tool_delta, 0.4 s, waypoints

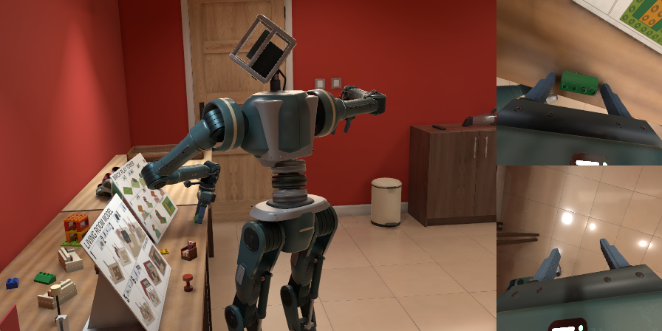R 441 396 2461, -20 94 30, 84 1 54, 76. L -229 656 1972, -30 95 -5, -18 0 98, 86. Base. Camera 672, -1 22 98, 100 4 0

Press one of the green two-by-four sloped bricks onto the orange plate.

R501500500499499500500 L501500499500500501447 B500500500
